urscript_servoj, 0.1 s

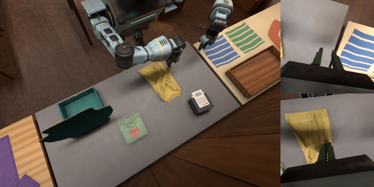R joints 129 3 -99 92 100 -81 79, 439 67 127, -1 1 -100, -15 99 1, 4. L joints 133 69 -102 117 95 -89 49, 445 342 140, 0 0 -100, -1 100 0, 29. Torso joints 372. Base. Camera 783 -379 956, -28 18 -94, 49 87 2
servoj([2.2553, 0.0469, -1.7194, 1.6035, 1.7500, -1.4181, 1.3817]) # right
rq_move(246) # right
servoj([2.3243, 1.1971, -1.7737, 2.0442, 1.6561, -1.5452, 0.8481]) # left
rq_move(188) # left
set_torso([0.372])
set_base([0.000, 0.000, 0.0000])

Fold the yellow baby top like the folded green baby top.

servoj([2.2326, -0.0032, -1.7305, 1.5531, 1.7347, -1.4057, 1.4260]) # right
rq_move(241) # right
